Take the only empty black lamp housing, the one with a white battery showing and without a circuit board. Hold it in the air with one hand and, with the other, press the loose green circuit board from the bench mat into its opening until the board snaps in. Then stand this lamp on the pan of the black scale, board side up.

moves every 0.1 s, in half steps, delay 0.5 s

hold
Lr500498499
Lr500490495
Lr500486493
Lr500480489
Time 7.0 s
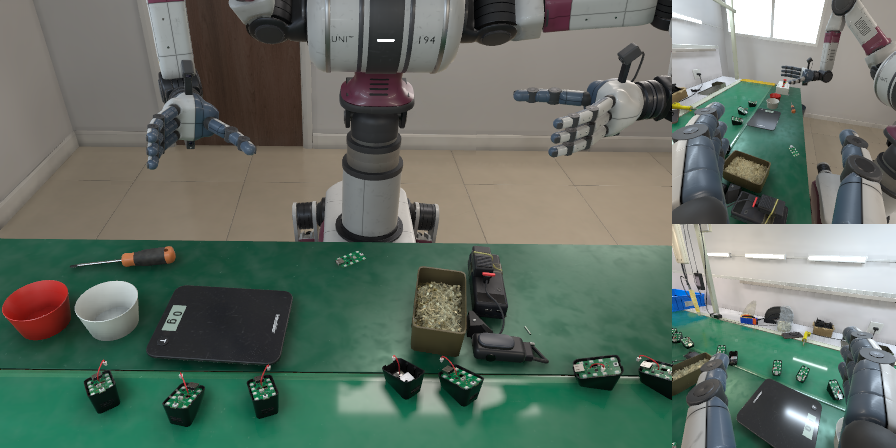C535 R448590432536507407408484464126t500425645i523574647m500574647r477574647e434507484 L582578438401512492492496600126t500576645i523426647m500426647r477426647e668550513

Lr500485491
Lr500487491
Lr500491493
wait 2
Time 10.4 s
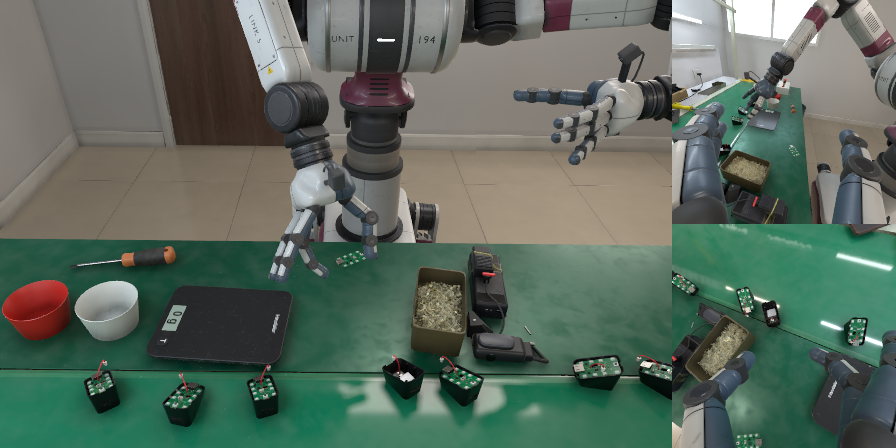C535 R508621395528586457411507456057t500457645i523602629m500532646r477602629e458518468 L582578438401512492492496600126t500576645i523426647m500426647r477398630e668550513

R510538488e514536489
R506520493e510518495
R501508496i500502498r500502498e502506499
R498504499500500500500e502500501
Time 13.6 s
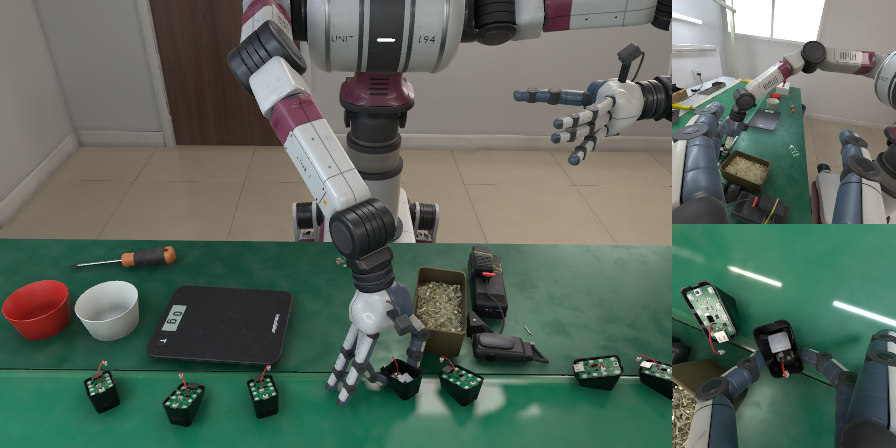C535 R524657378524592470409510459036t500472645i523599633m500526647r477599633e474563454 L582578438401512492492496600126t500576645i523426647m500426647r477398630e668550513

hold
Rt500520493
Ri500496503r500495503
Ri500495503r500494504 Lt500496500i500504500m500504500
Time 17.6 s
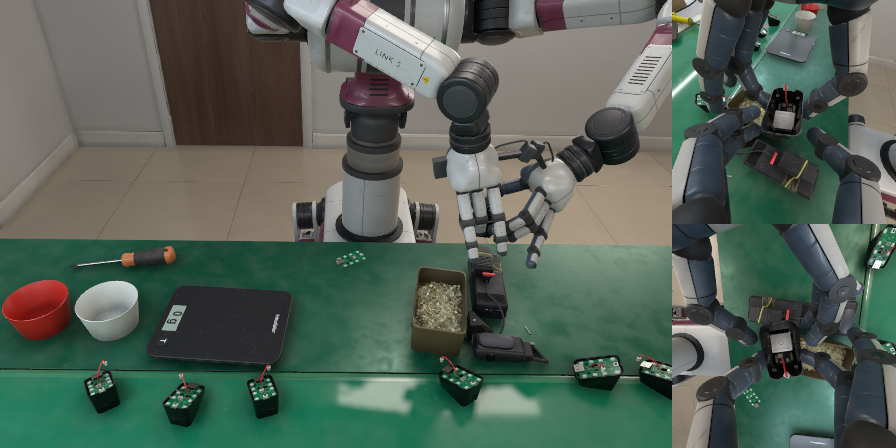C535 R559619426520598506506505400030t500475644i523577645m500523646r477586642e481537460 L568623428422560480475500597053t500536645i523465646m500465646r477402633e655543490

Lt500487496i500510497m500509497r500499499
Lt500479492i500517495m500516495r500502502
Lt500480492i500517495m500516495r500506505
Lt500479492i500519494m500518495r500506505
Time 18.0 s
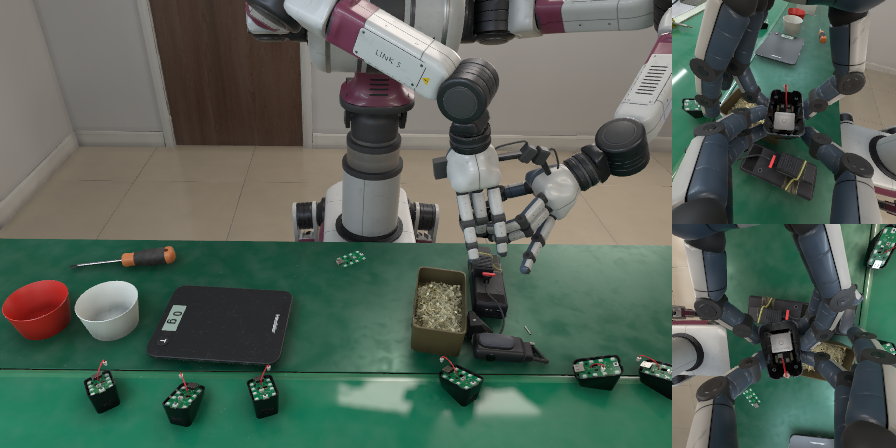C535 R559620425520598506506505400030t500474644i523577645m500523646r477586642e481537460 L568623427418557491485494599035t500527645i523474647m500475647r477402633e653546487

Lr500506505
Lr500505504
R500500500
Rt500517494m500475490r500501499
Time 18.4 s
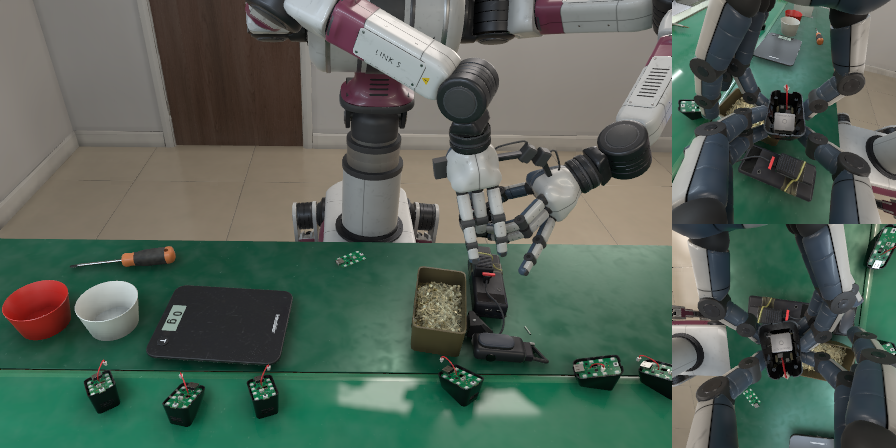C535 R559620425520598506506505400030t500474644i523577645m500523646r477586642e481537460 L567623427418556492485493599029t500523644i523475646m500476646r477402633e653546487

Rt500510499i500504498m500482495r500503498
Rt500490506i500513493m500505505r500508494
Rt500465505i500517490m500534505r500510493
Rt500454500i500520487m500544503r500510492
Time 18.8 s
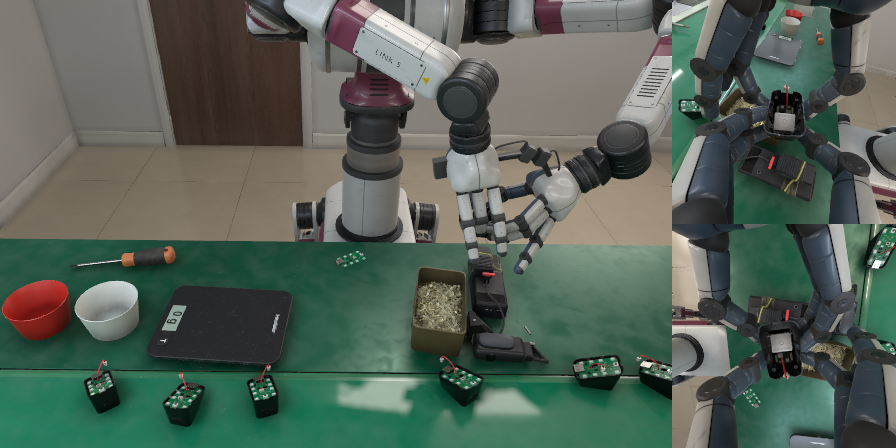C535 R559620425520598506506505400030t500474644i523577645m500523646r477586642e481537460 L567623427418556492485493599029t500523644i523476646m500477646r477409639e653546487

Rt500460496i500515489m500539497r500510492
Rt500478495m500525495
Rt500489496
Rt500494498
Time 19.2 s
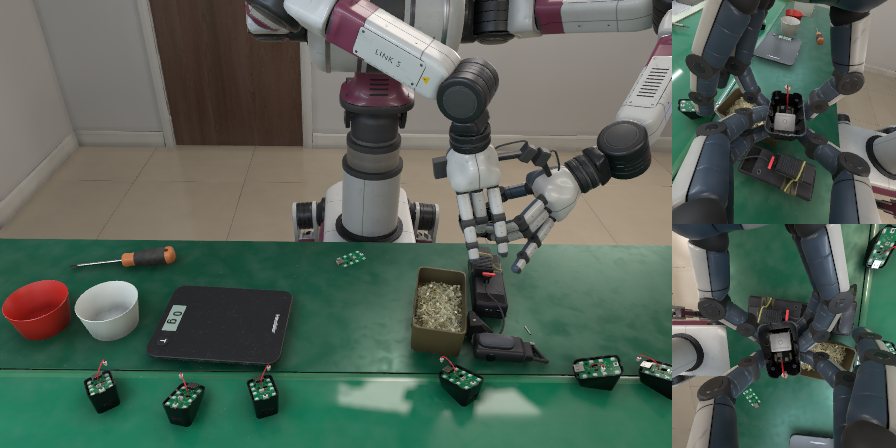C535 R559619425520598506506505400037t500470648i523585642m500525648r477590639e481537460 L567623427418556492485493599029t500523644i523476646m500477646r477412641e653546487

Rt500501499m500498499r500501499
R500496500t500510499m500489499
R498488499
R494472498t500510499m500490499
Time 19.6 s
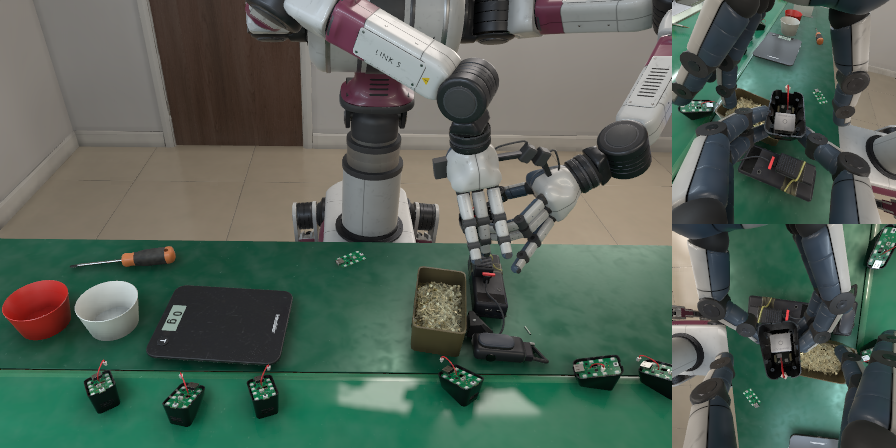C535 R559620425520598506506505400126t500428646i523601630m500572648r477602630e482537460 L567623427418556492486493599029t500523644i523476646m500477646r477412641e653546487

R487460500t500508499m500489500
R475464507500494500500t500507500m500488500 L500500500
R463474514498486499500t500506500m500488500
R455494520494468500500t500506500m500488498e448490499
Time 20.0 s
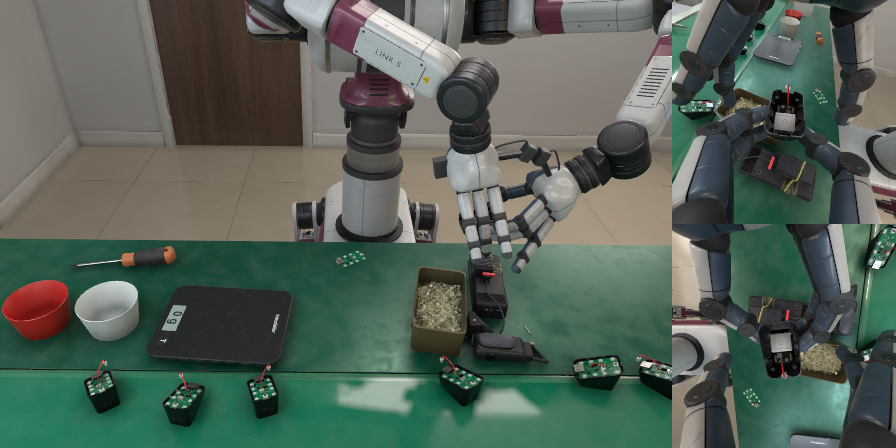C535 R559619425520598506506505400115t500432646i523601631m500566647r477602629e482537460 L567623427418556492486493599029t500523644i523476646m500477646r477412641e653546487

R451510525489446501500t500507499m500488493
R455518526487430500500t500508499m500487487
R458518523485420502500t500509499m500490486 Lt500481493m500518494r500499500
R458518523485416502500t500509496m500496493e457514496
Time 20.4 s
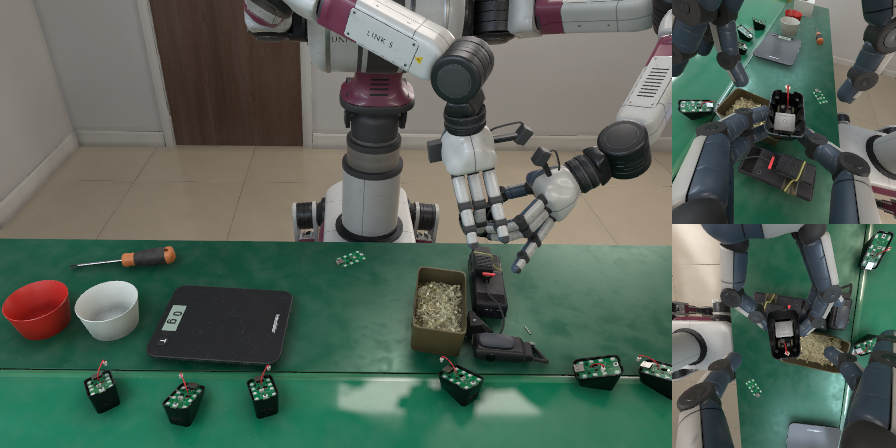C535 R555612426520598506509504400093t500441645i523601631m500552647r477603629e478533461 L567623427418556492486493599029t500523644i523476646m500477646r477412641e653546487

R458518523485416502500t500510494m500498496e456518495
R460520524487416500500t500509490e459518496 Lr500502501
R460520524487416500500t500507491e461516499
R460518524487416502500t500504493e460514501 Li500517495r500504502
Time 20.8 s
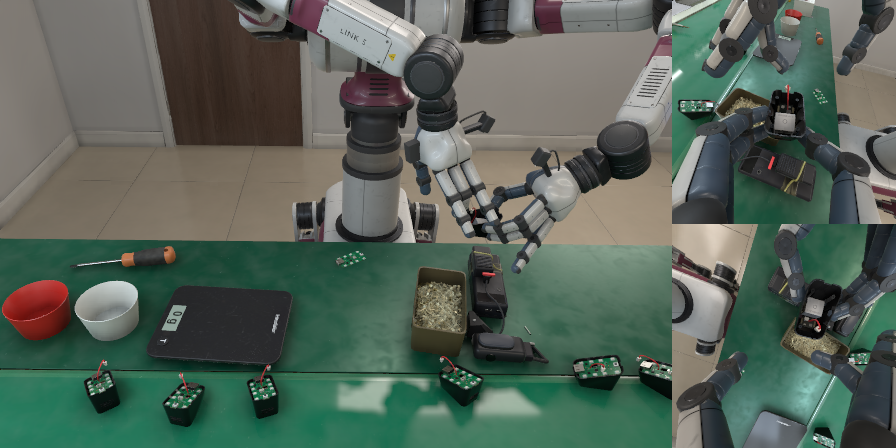C535 R544614432518598505556494417066t500450645i523601631m500534635r477603629e465531460 L567623427418556492486493599029t500523644i523476646m500477646r477412641e653546486

R460518524487416502500t500503495e462516501
R460520522489416503500t500503496e464516502 Lr500503502
R460518522491414503500t500501502i500501499m500497499r500499501e466514502 Lr500503502
R460518524491414503500t500499502m500500499r500501500e468514503
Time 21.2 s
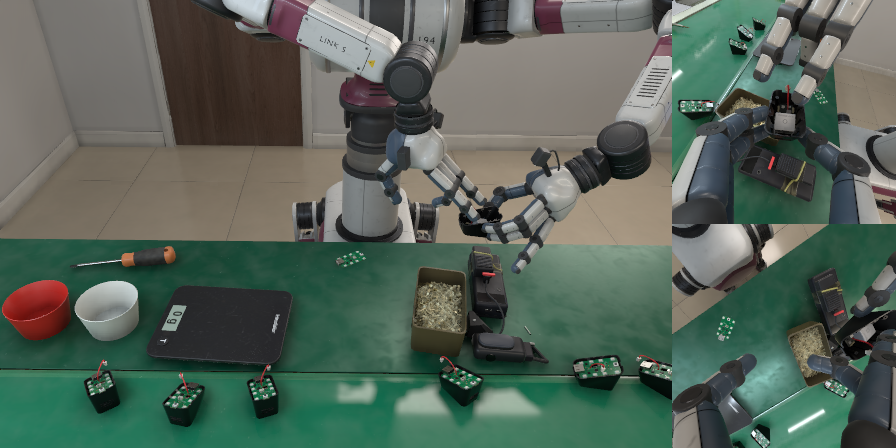C535 R536618436515599505591488459053t500461638i523601631m500532631r477603629e458534460 L567623427418556492486493599029t500523644i523476646m500477646r477413641e653546486

R460518524491416503500t500501500m500499500e465516504 Lm500517494r500501500
R458518523493416504500t500501498i500502498m500502501
R460518524493414504500t500501497
R460518522495414503500i500503497m500501500e469512507 Lr500502501
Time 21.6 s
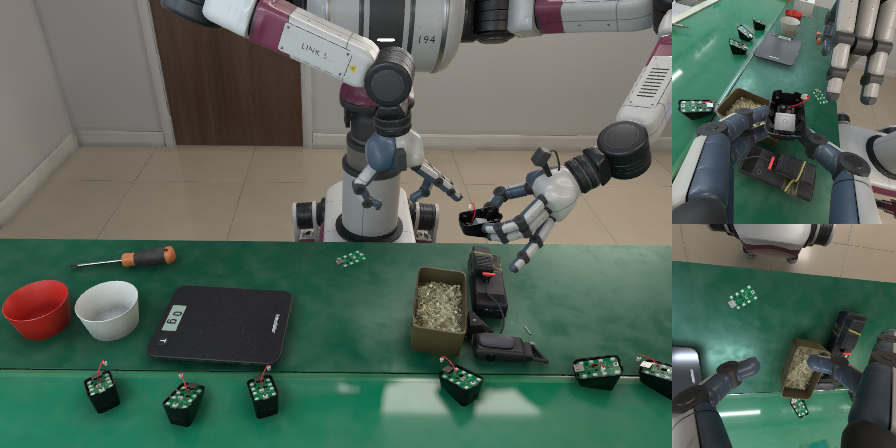C535 R527622441511599503597489521048t500466630i523601631m500532631r477603629e449537460 L567623427418556492486493599029t500523644i523476646m500477646r477416643e653546487

R460518522495416503500e469516507
R460520522494416505500e471514508
R465524521494416505500e479510506
R475532515496416505500e487518500
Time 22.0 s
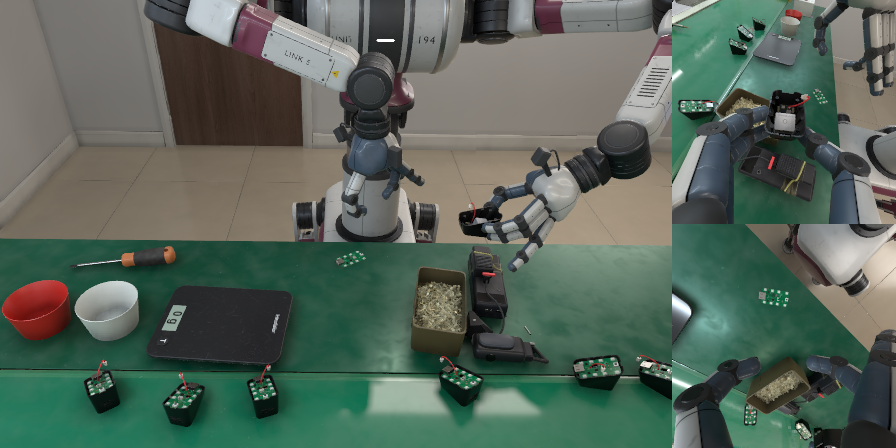C535 R517626446507600502559495581048t500466630i523600631m500532631r477602630e440541461 L567623427418556492486493599029t500523644i523476646m500477646r477418643e653546487

R485542510498420506500e495524494
R493556504499434504500e507532490
R499564502499452502500e514536487
R500564500499472502500e514536487
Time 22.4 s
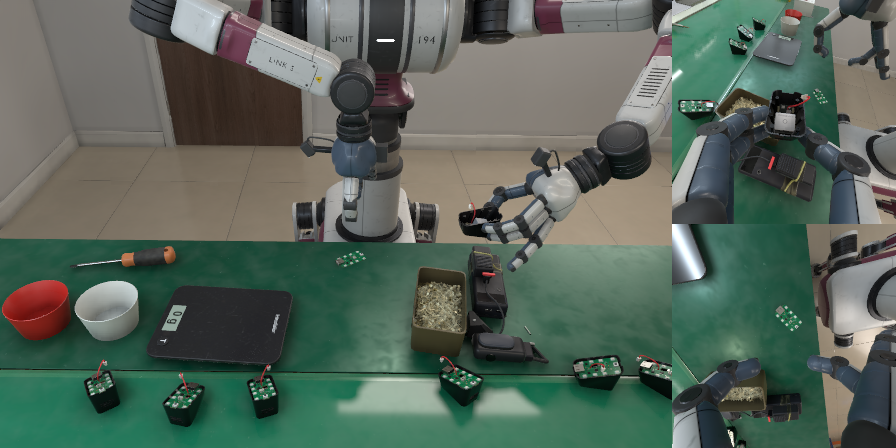C535 R509631451503600501500499600048t500466629i523600631m500532631r477602630e434543463 L567623427418556492486493599029t500523644i523476646m500477646r477420645e653546487

R500554500498488499500
R500534500498498499500
R500516500
hold
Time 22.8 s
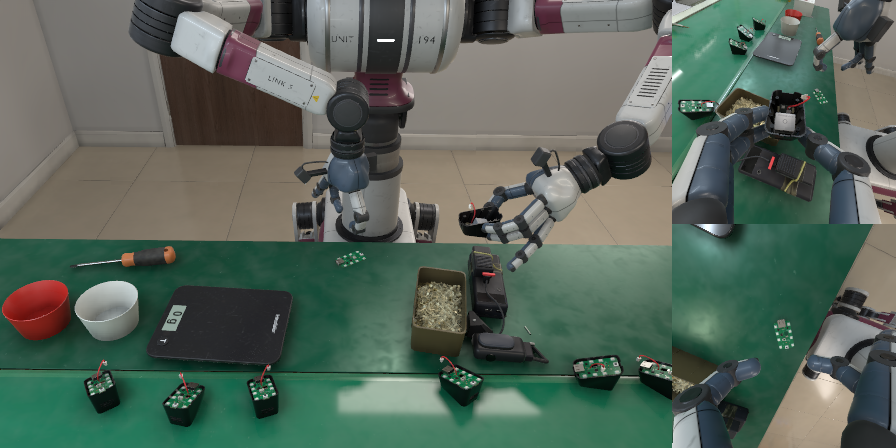C535 R506642452500600501453499588048t500466629i523600631m500532631r477602630e435550461 L567623427418556492486493599029t500523644i523476646m500477646r477420645e653546486

hold
R500500500
hold
hold
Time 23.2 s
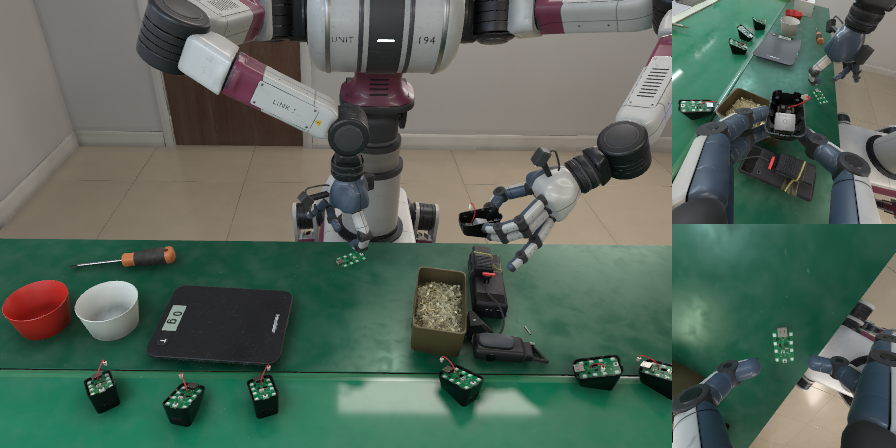C535 R506650452500600500448500586048t500466629i523600631m500532631r477602630e436554460 L567623427418556492486493599029t500523644i523476646m500477646r477420645e653546486

R500504500t500504500i500502498m500495500r500501499
R500508500
R500518500
R499528498500502500500t500503500m500499500r500501499
R499534498i500504496m500499500
R499534498e503526497
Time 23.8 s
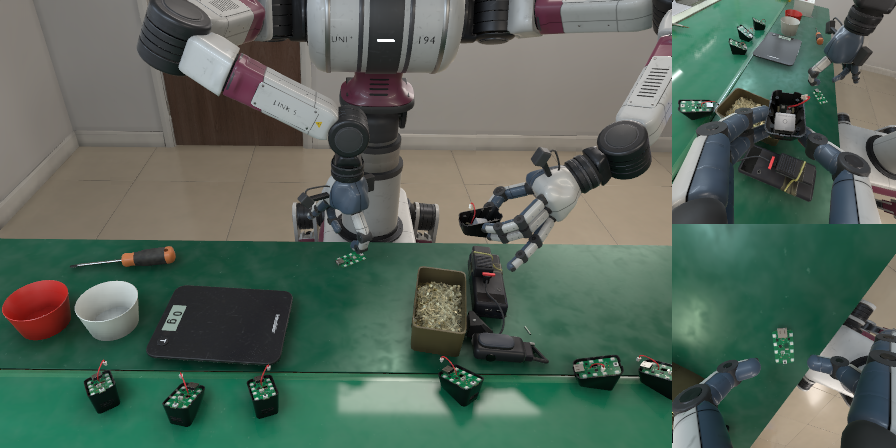C535 R507650452500600500449500586048t500466629i523600631m500532631r477602630e437555460 L567623427418556492486493599029t500523644i523476646m500477646r477420645e653546487

R500532500r500502498e502526499
R500528500i500503498e502520499
R500522500
R500516500
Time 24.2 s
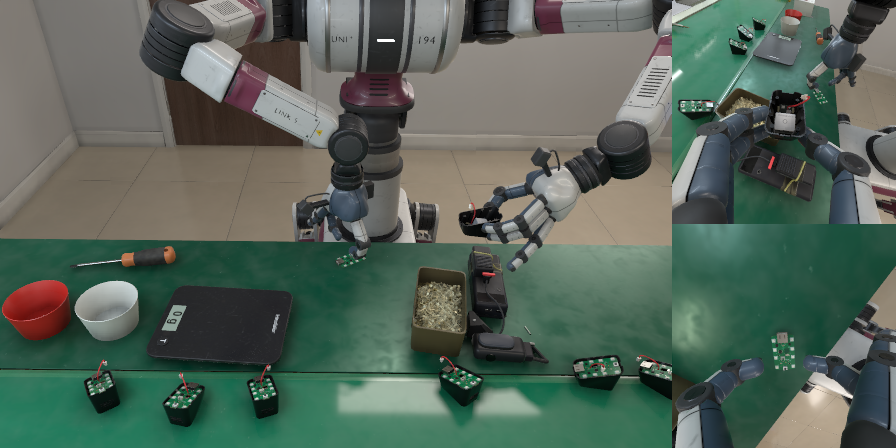C535 R506656452500600500449500586039t500470629i523600632m500528631r477601631e438558459 L567623427418556492486493599029t500523644i523476646m500477646r477420645e653546486

R500508500
R500504500
hold
hold
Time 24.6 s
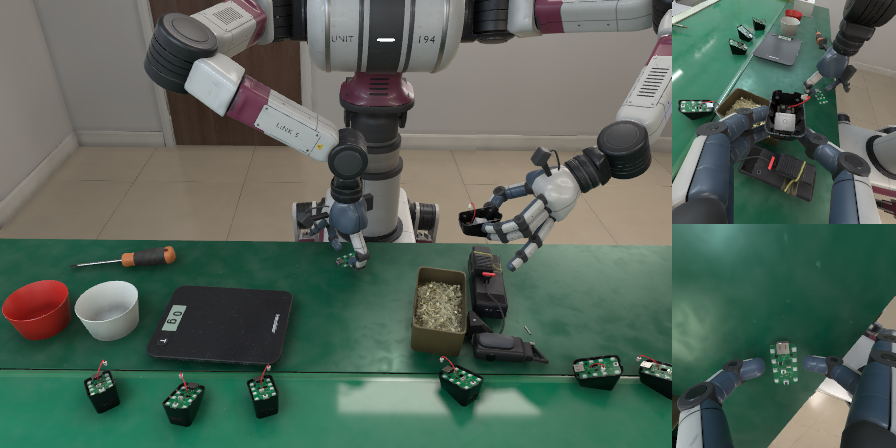C535 R506662452500600500449500586038t500471629i523601630m500527631r477601631e439562459 L567623427418556492486493599029t500523644i523476646m500477646r477420645e653546486

hold
R500504500
R500506500
R500506500
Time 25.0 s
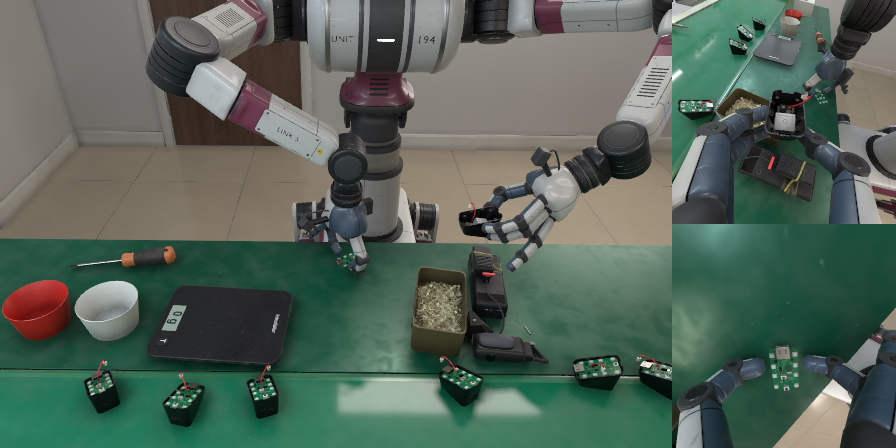C535 R506663452500600500449500586038t500471629i523602629m500527631r477601631e439563458 L567623427418556492486493599029t500523644i523476646m500477646r477420645e653546486

hold
hold
Rt500505500m500496501r500502498
hold
Rm500496501
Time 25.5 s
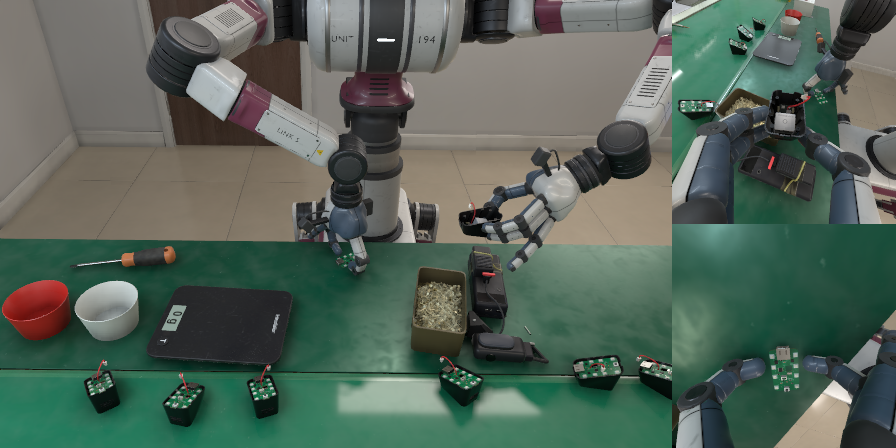C535 R506663452500600500449500586038t500471629i523602629m500527630r477601631e439563458 L567623427418556492486493599029t500523644i523476646m500477646r477420645e653546486

Rm500496501
Rm500496501
Rt500502501m500496501
Rt500503501m500496501
Rt500503500m500496500
Rt500504500m500495500
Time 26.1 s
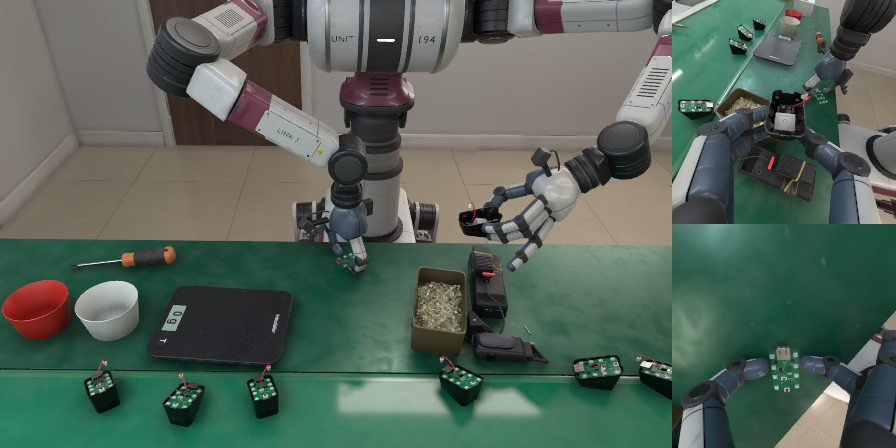C535 R506663452500600500449500586031t500475628i523602629m500524630r477600631e439563458 L567623427418556492486493599029t500523644i523476646m500477646r477420645e653546486

Rt500499500m500499500
Rt500501499i500497502m500496498r500500499 Lt500482494i500517494r500501500
Rt500502499i500494505m500495498r500497503
Rt500503499i500494505m500495498r500495504
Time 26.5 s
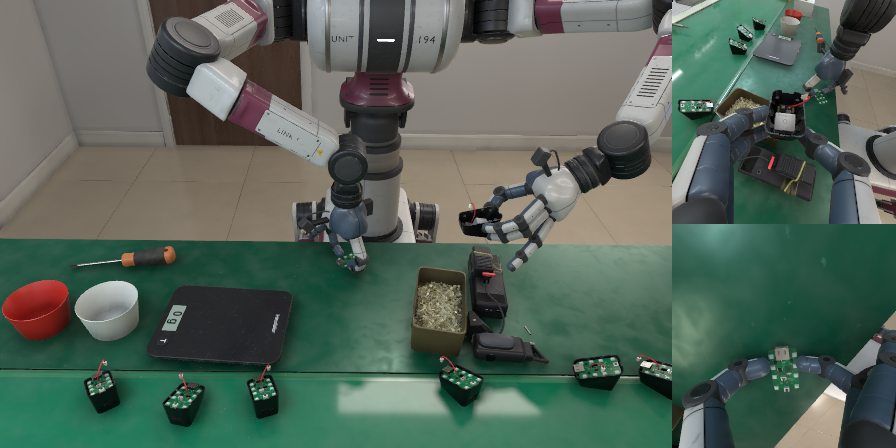C535 R506663451500600500449500586025t500477629i523602629m500520630r477600631e439563458 L567623427418556492486493599029t500523644i523476646m500477646r477420645e653546486

Ri500494505r500495504 Lr500501500
Ri500494505r500496503
Ri500494505r500496503
hold
hold
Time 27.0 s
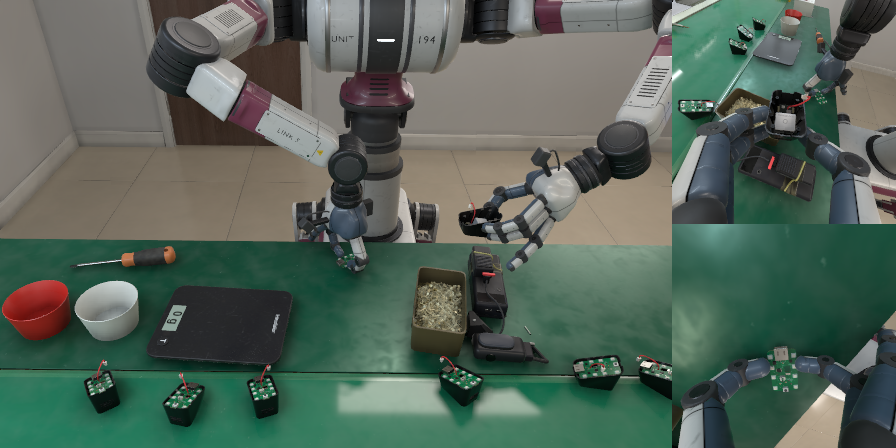C535 R506663452500600500449500586025t500476628i523599632m500519630r477597634e439563458 L567623427418556492486493599029t500524644i523477646m500477646r477421645e653546486

hold
R498498499
R498492499
R500478500
